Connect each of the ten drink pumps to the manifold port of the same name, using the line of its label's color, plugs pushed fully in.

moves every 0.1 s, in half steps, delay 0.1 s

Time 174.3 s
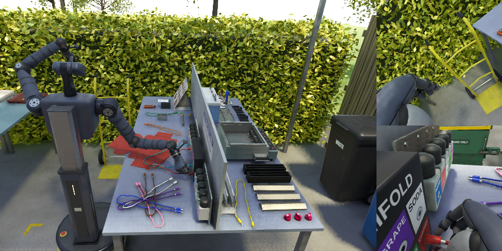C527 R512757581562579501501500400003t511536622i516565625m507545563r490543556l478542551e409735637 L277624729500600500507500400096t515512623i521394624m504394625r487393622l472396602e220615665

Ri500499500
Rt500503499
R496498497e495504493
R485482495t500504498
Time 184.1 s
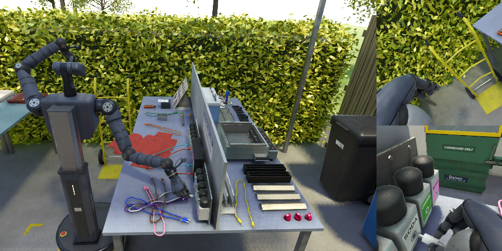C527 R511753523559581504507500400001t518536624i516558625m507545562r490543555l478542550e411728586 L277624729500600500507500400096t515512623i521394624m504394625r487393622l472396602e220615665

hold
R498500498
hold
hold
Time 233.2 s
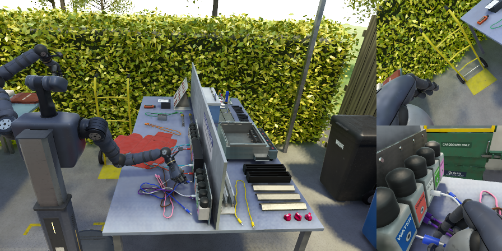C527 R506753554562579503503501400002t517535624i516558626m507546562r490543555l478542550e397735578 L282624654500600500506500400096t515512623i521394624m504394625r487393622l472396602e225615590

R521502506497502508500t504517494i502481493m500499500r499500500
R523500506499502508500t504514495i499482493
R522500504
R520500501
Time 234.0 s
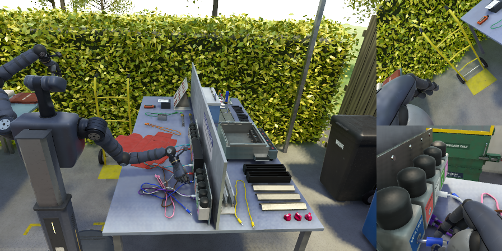C527 R511753554557582500501499400000t511537623i515560626m507545562r489543556l478542550e405733579 L281624653501600500506500400096t515512623i521394624m504394625r487393622l472396602e225615590

Rt509529487i507467483
Rt514530485i507467482
Rt517531485i506470483
Ri505472484
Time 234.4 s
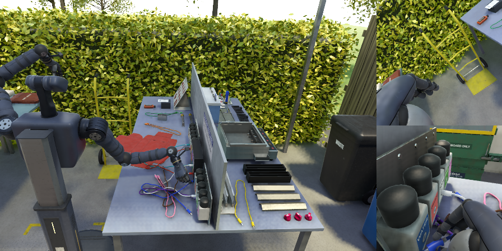C527 R514754555558582501502499400000t503538622i517554625m507545562r489543556l478542550e406733579 L282624654500600500506500400096t515512623i521394624m504394625r487393622l472396602e225615590

hold
Rt516526490i504478489
R494502499t508512497i501490496
R484502497500502500500t500499500i499500500
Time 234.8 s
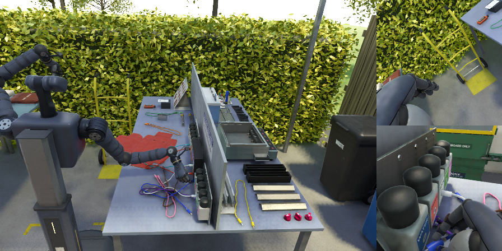C527 R514754555558581501502499400000t504538622i517554625m507545562r489543556l478542550e406733579 L282624654500600500506500400096t515512623i521394624m504394625r487393622l472396602e225615590

R484502497t500499500i500502500
Rt500498499i500502499
R498500500i500502499
Ri500501500
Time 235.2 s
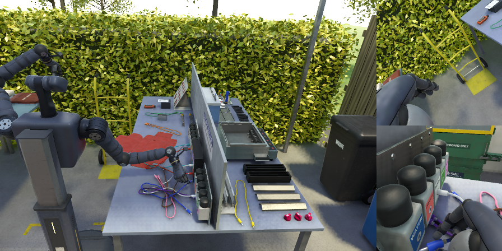C527 R511754555558581500501499400001t503534623i517557625m507545562r489543556l478542550e404733579 L282624654500600500506500400096t515512623i521394624m504394625r487393622l472396602e225615590

hold
Rt512499502i499503501m499499512r501497510l501497509
Rt512503501i500498499m499499511l501497508
Rt509499502i499501501m500500510l501498508
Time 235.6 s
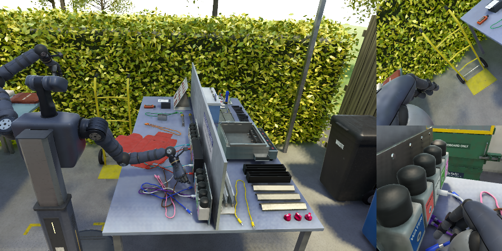C527 R511754555558581500501499400002t504534622i517559625m507545562r489543556l478542551e404733579 L282624654500600500506500400096t515512623i521394624m504394625r487393622l472396602e225615590

Rt503503501i500497501r500500503l500500503
hold
Rt500504501i500495500m500500501
Rt500504500i500494499
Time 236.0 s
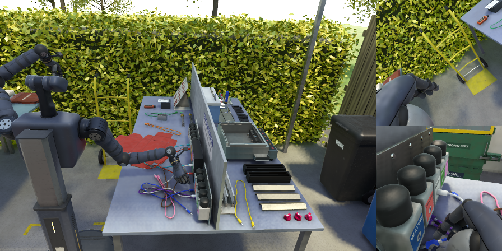C527 R511754555558581500501499400001t515535624i516559626m507544574r490540566l479539560e404733579 L282624654500600500506500400096t515512623i521394624m504394625r487393622l472396602e225615590

Rt500505500i500494499
Rt500505500
Rt501504499i501497499
Rt502516494i503485494m500500497r500500498l500500498
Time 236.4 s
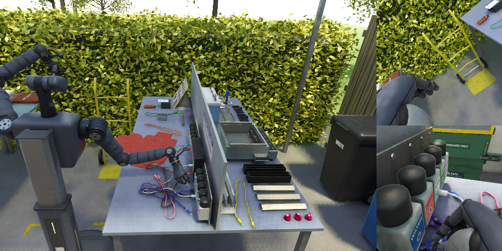C527 R511754555558581500501499400000t515539625i516553625m506544574r490540566l479539560e404733579 L282624654500600500506500400096t515512623i521394624m504394625r487393622l472396602e225615590

R502498500500506500500t502517493i503483493r500500497l501500497
R504498503500514500500t501507497i501492497m500500497l501501497
R509498508500520500500t500503499i498496499m500500497r500500497l501501497
R515500509500520500500t500502499i498497499m500500497r500500497
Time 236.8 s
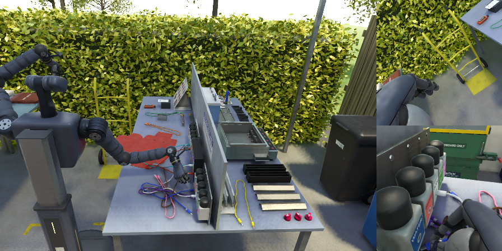C527 R512754555558581497496499400000t515542624i519551625m507544572r490540563l479539557e405732580 L282624654500600500506500400096t515512623i521394624m504394625r487393622l472396602e225615590

R519500509500518500500i500497499m500500497l500500498
R521500510500516500500m500500498r500501498l500500499
R519500509500510500500
R513500508r499501500
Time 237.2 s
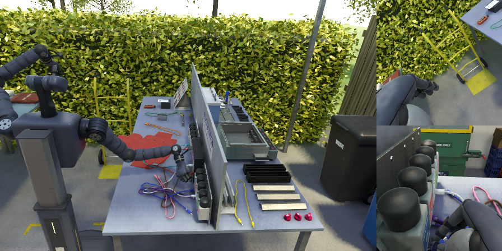C527 R515754557557581489482499402000t515540624i517551625m507544568r490541560l479540555e413728583 L282624654500600500506500400096t515512623i521394624m504394625r487393622l472396602e225615590

R507498505
Rt503515494i502483493
R504500501t505527486i505472484m500500499r500500499
Rt506530484i505468481m500500497r500501498l500501498
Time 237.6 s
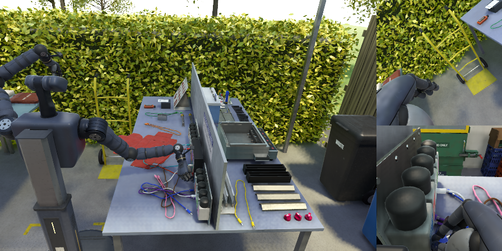C527 R517754558557582488480499402000t513542623i519552626m507544568r490541560l479540555e415726584 L282624654500600500506500400096t515512623i521394624m504394625r487393622l472396602e225615590

Rt505522489i500474485r500500498l500500498
R500500500500494498500t507516493i502478489m500500499l500500499
R490498500500488498500t508498501i501495497m500499503r500500502l501499502
R481492495501482496500t506483504i498512501m500500505r500497504l500499503
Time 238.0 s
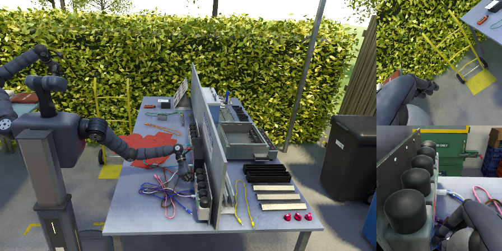C527 R517754556557581488481499402000t509551619i518547624m507544566r490541558l478540553e414727583 L282624653500600500506500400096t515512623i521394624m504394625r487393622l472396602e225615590

R473488489501476496500t505480504i497518502m500500504r500499507l500499503
R473488483499476496500t506483504m500500506
R478490484499480496500m500499504l500500502
R488494490498486498500l501500502
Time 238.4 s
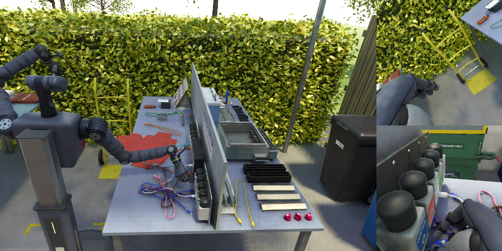C527 R512751555561580498497500400004t513533623i516561625m507544571r490540565l478539556e405732581 L282624654500600500507500400096t515512623i521394624m504394625r487393622l472396602e225615590

Rm500500501
Rl501500502
hold
Rt500499500
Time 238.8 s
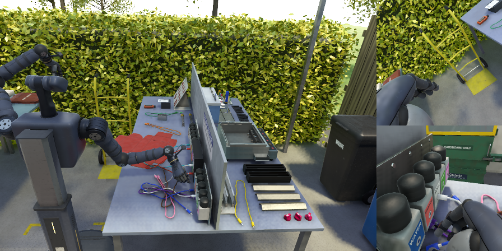C527 R510751554561579501503499400008t515530624i516564625m507543574r490540566l479539558e401734579 L282624654500600500506500400096t515512623i521394624m504394625r487393622l472396602e225615590

R498504498502496500500i499501500
R499510494501488504500
R500518490499480508500
R502524488498472510500
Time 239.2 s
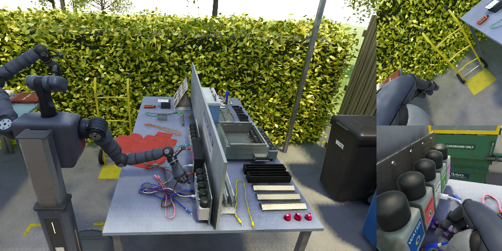C527 R510752554560580504507500400010t515529624i515564625m507543574r490540566l479539559e401735578 L282624654500600500506500400096t515512623i521394624m504394625r487393622l472396602e225615590

R502526486498470510500e491518456
R501526484498470510500
R500524486498472510500
R500518490499478508500
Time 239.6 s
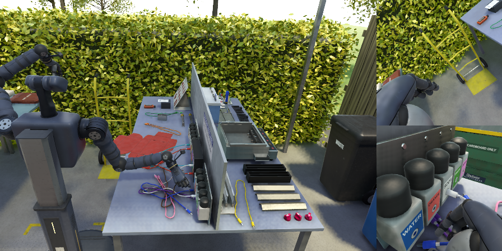C527 R510758551552584515529499404010t515529624i515564625m507543574r490540566l479539559e399738569 L282624654500600500506500400096t515512623i521394624m504394625r487393622l472396602e225615590

R499510494499486506500
R500504498
hold
hold
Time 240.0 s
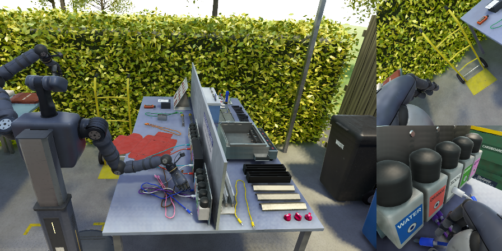C527 R510760550546587520540500408010t515529624i515565625m507543574r490540566l479539559e399739564 L282624654500600500506500400096t515512623i521394624m504394625r487393622l472396602e225615590

hold
R504502499500494502500
R509504497495488505500
R513508494493484507500
R513510494492482509500
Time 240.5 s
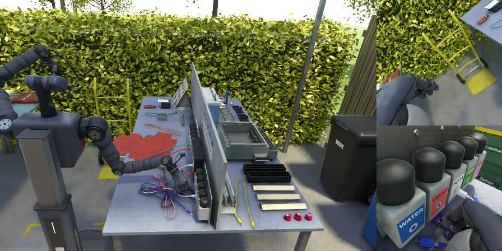C527 R511761550543588520544499410010t515529624i515565625m507543574r490540566l479539559e400739563 L282624654500600500506500400096t515512623i521394624m504394625r487393622l472396602e225615590

R509514495495488507500
R504518499497494504500
R502520500
R500518500500498500500
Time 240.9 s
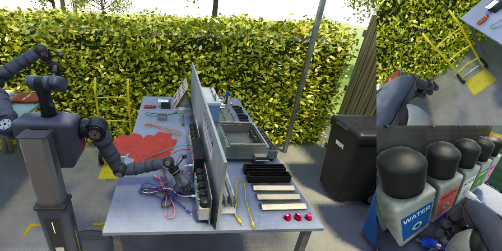C527 R513764549537591521552498415010t515529624i515565625m507543574r490540566l479539559e403740559 L282624654500600500506500400096t515512623i521394624m504394625r487393622l472396602e225615590

R500510500
hold
R500500500
hold
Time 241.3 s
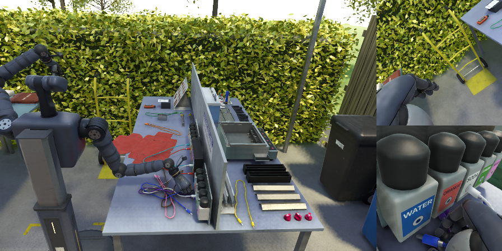C527 R513767549537591521553498415010t515529624i515565625m507543574r490540566l479539559e402740559 L282624654500600500506500400096t515512623i521394624m504394625r487393622l472396602e225615590

Rt501505500i501496500
Ri501495500
Rt500505500i500495500
Rt500505500i500495500
Rt500501500i500498500
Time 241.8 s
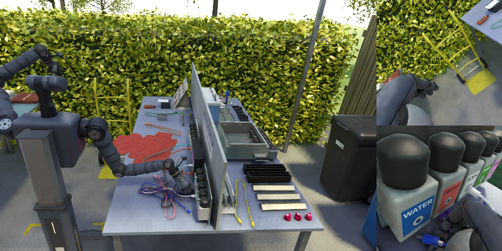C527 R513767549537591521553498415004t515533625i515561626m507543574r490540566l479539559e402740559 L282624654500600500506500400096t515512623i521394624m504394625r487393622l472396602e225615590

Rt501513495i502486495m500500499r500500499l500500499
Rt503525489i505475488m500500497r500500497l500500497
Rt504534483i507468482
Rm500500497r500500497
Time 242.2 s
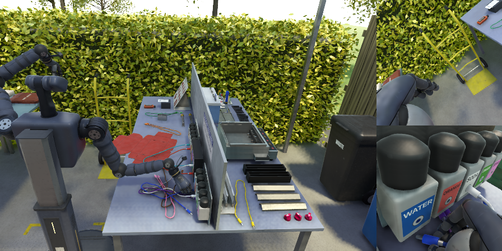C527 R513767549537591521553498415001t515535624i516558625m507544572r490540564l479539557e402740559 L282624654500600500506500400096t515512623i521394624m504394625r487393622l472396602e225615590

Rm500500497r500500497l501501498
Rm500500497l501501498
Ri506469483m500500497r500500497l501501498
Rm500500497r500500497l500500498
R496498499
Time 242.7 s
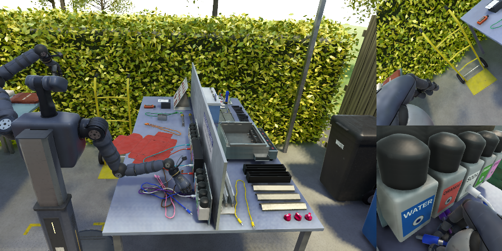C527 R513767549537591521553498415000t515536624i516558625m507544569r490540561l479540555e402740559 L282624654500600500506500400096t515512623i521394624m504394625r487393622l472396602e225615590

R484492501m500500497r500501497l500500498
R471486505500504498500
R472478511503512492500i506468483m500500497l500501498
R481472517506520487500
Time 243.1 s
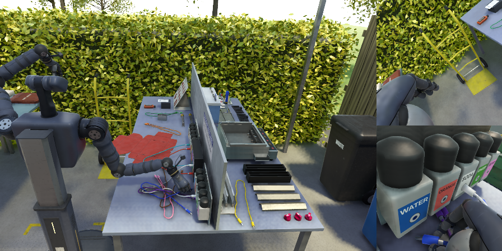C527 R510765549538590521552498415000t514536624i517558625m507544565r490541557l479540552e399740560 L282624654500600500506500400096t515512623i521394624m504394625r487393622l472396602e225615590

R486470522509526485500t506532485m500501498r500501499l500501499
R490470523509530483500
R492472521509530483500
R493474517507530485500r499502499e495488540
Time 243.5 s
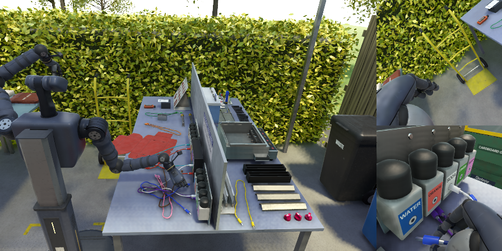C527 R507758553551584518535498406000t513536623i516558625m507545563r490542556l478541551e394739569 L282624654500600500506500400096t515512623i521394624m504394625r487393622l472396602e225615590

R499482508504532489500
R504492499503534494500
R507500495502530498500
R505504493500524500500
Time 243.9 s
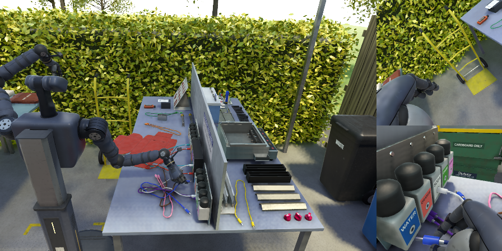C527 R507754555562578507511500401000t513536623i516558625m507545563r490543556l478541551e395736578 L282624654500600500506500400096t515512623i521394624m504394625r487393622l472396602e225615590

hold
R500500498500504500500t508531485
hold
hold
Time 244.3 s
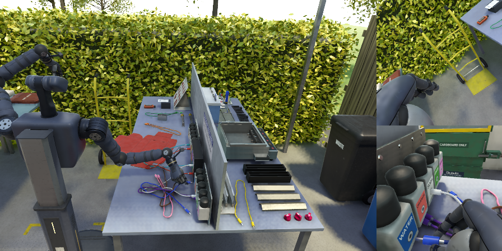C527 R507755554562578500500500400000t513536623i516558625m507545563r490543556l478541551e398734580 L282624654500600500506500400096t515512623i521394624m504394625r487393622l472396602e225615590

hold
R500500500
hold
hold
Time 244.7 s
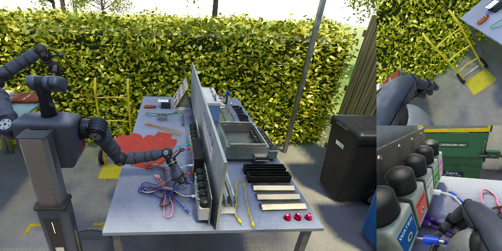C527 R507755554562578500500500400000t514536623i516558625m507545563r490543556l478541551e398734581 L282624654500600500506500400096t515512623i521394624m504394625r487393622l472396602e225615590

R502498502500502500500
R507498505498506498500
R509498506499506496500
hold
hold
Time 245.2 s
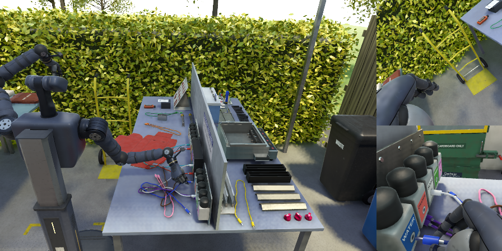C527 R509754554563577498497500400000t514536623i516558625m507545563r490543556l478541551e399733581 L282624654500600500506500400096t515512623i521394624m504394625r487393622l472396602e225615590

Rt509532485
hold
R500500498
R504500499
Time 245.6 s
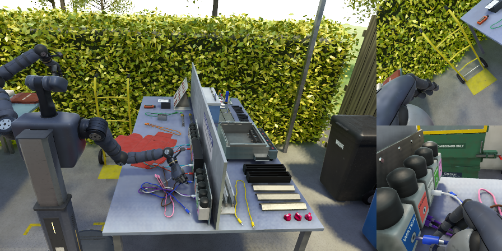C527 R509754554564577498497500400000t515536624i516558625m507545563r490543556l478541551e399733581 L282624654500600500506500400096t515512623i521394624m504394625r487393622l472396602e225615590

R508498499
R510498500
R510500502
R508500501
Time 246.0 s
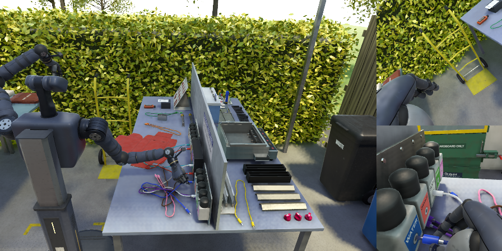C527 R510754554564577498497500400000t515536624i516558625m507545563r490543556l478541551e401733581 L282624654500600500506500400096t515512623i521394624m504394625r487393622l472396602e225615590

R506498501
hold
hold
hold
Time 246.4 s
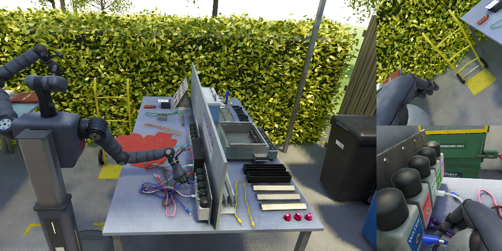C527 R511754554563577498497500400000t514536624i516558625m507545563r490543556l478541551e402733581 L282624654500600500506500400096t515512623i521394624m504394625r487393622l472396602e225615590

R506504499
R508506499
R512504500
R516502501
